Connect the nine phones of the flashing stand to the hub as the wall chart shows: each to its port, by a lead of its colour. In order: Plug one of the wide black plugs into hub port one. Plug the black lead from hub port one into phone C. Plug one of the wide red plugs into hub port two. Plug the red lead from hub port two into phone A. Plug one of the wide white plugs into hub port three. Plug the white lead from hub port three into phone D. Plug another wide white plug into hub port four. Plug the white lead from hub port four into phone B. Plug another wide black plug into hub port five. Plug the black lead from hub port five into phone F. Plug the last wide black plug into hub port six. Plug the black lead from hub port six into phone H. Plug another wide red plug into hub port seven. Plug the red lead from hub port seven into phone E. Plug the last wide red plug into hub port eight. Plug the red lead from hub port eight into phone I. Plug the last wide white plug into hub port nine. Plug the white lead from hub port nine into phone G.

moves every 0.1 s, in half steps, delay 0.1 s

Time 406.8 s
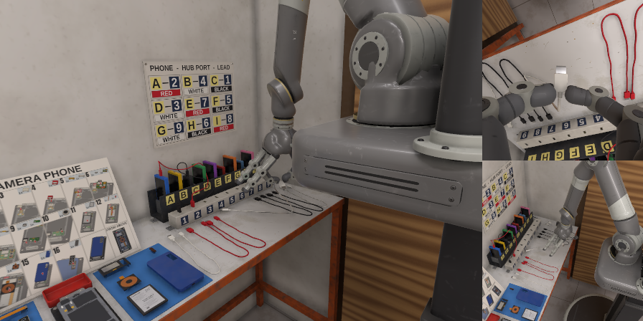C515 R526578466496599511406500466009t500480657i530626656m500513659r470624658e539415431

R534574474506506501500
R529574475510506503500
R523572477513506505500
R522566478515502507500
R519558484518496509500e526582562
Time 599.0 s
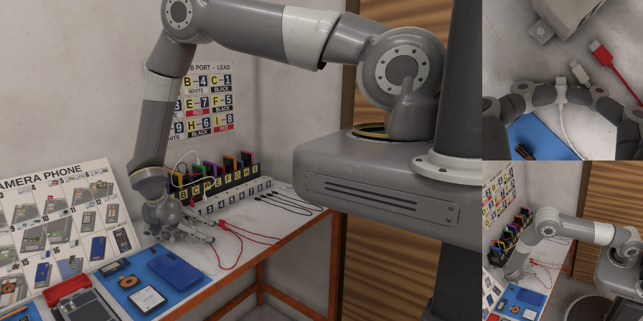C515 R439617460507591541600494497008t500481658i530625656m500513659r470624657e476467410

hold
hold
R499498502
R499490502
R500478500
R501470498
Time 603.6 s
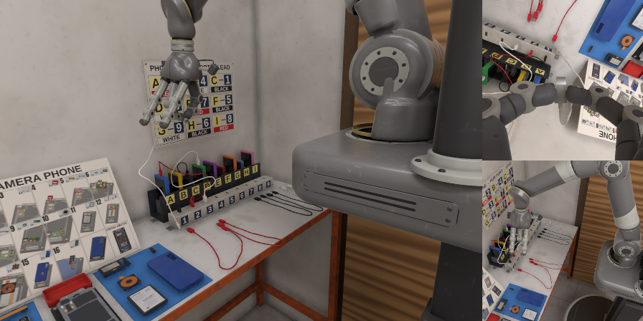C515 R457522457491599507454502411008t500481658i530625657m500513659r470624658e532408400

R503446502502526508500
R505440503504520509500
R505434508505514510500
R503432507507508511500
R503436507508504510500
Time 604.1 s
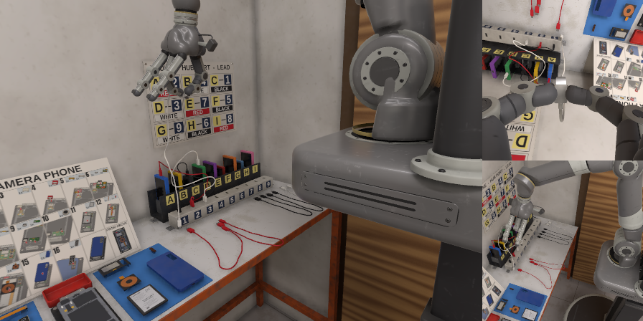C515 R458505459484598513436500423008t500481658i530625657m500513659r470624658e541404392

R503446507508502510500
R501462505506500506500
R501476505502500504500
R500488504
R499498502502500501500
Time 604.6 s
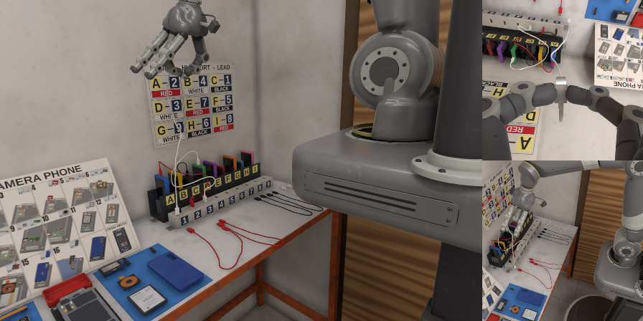C515 R459493460478596519435500424008t500481658i530625657m500513659r470624658e547402386

R500500500
hold
hold
hold
hold
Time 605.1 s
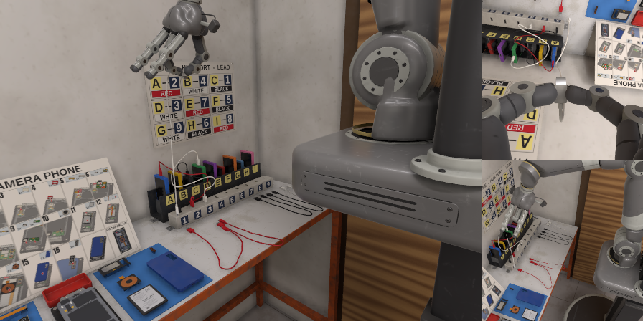C515 R459493460478595519435500424008t500481658i530625657m500513659r470624658e547402386

hold
hold
hold
hold
hold
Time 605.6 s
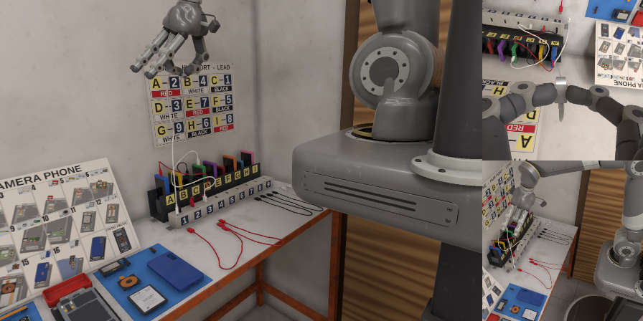C515 R459493460478596519435500424008t500481658i530625657m500513659r470624658e547402386

hold
hold
hold
R505500503500502500500
R509500508
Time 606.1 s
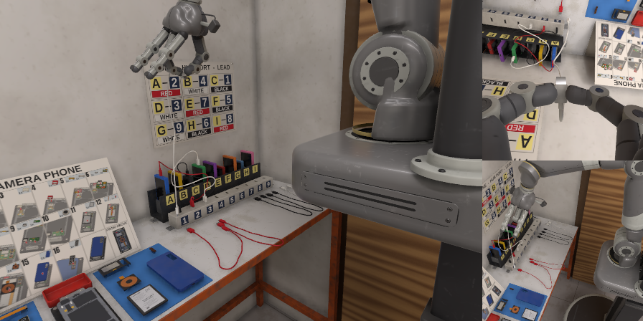C515 R459493460478596519435500424008t500481658i530625657m500513659r470624658e547402386

R514500515500504500500
R521500524500506500500
R527500533500510500500
R533500538500512500500
R539502544500512500500
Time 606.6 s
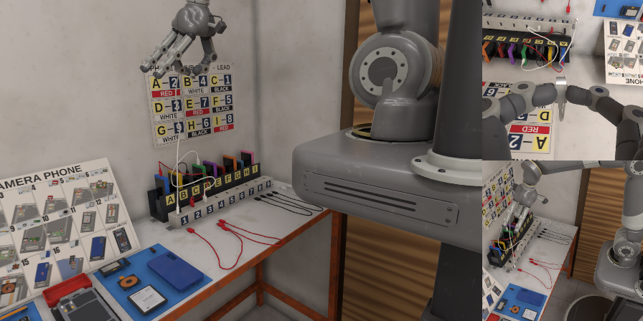C515 R464493467479596521430500428008t500481658i530625657m500513659r470624658e548402386

R544502552500514500500
R543504554500514500500
R543506554500514500500
R540506554500514500500
R536508552501514498500
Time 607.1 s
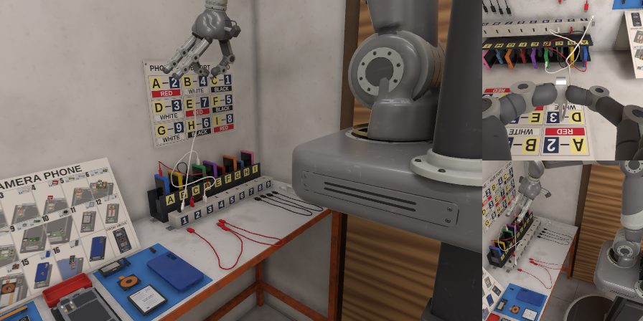C515 R476495481482596523422500438008t500481658i530625657m500513659r470624658e548402390

R532508545503512499500
R526506539502510501500
R521506531500506500500
R516506524500504500500
R511504516503504499500
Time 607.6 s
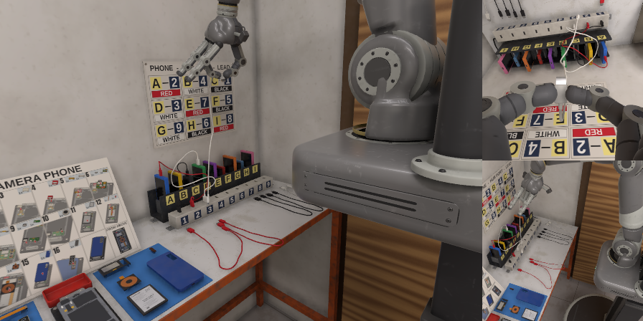C515 R484497492484596524416500445008t500481658i530625657m500513659r470624658e546403395

R508502510
R502500504500502500500
hold
hold
hold
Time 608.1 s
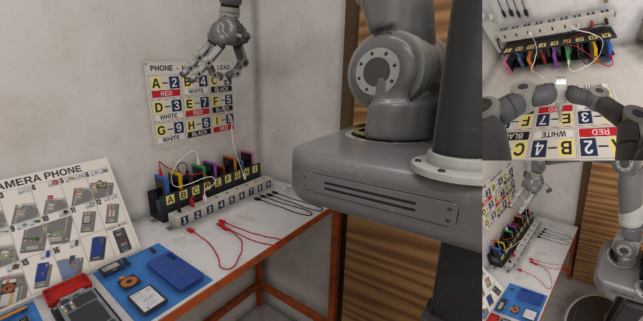C515 R485497494485596525415500447008t500481658i530625657m500513659r470624658e545404396

hold
hold
hold
hold
hold
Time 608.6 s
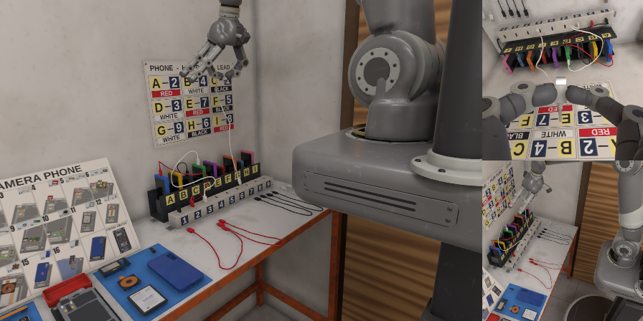C515 R485497494485596525415500447008t500481658i530625657m500513659r470624658e545404396

hold
hold
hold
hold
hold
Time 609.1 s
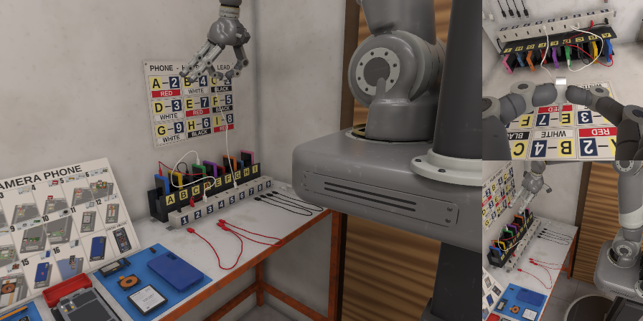C515 R485497494485596525415500447008t500481658i530625657m500513659r470624658e545404396

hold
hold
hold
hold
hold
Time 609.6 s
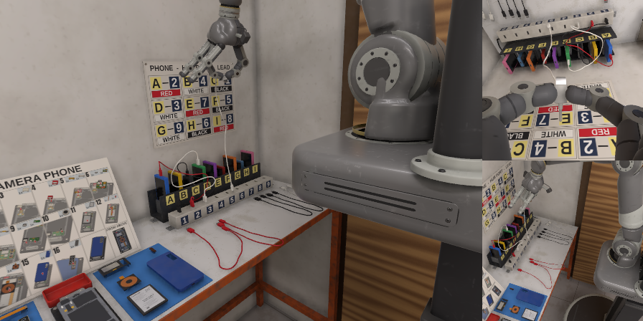C515 R485497494485596525415500447008t500481658i530625657m500513659r470624658e545404396

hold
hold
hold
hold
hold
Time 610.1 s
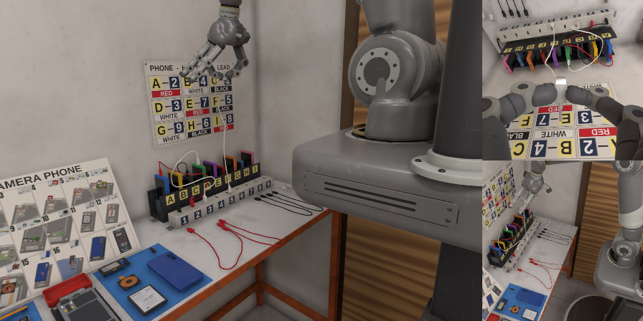C515 R485497494485596525415500447008t500481658i530625657m500513659r470624658e545404396

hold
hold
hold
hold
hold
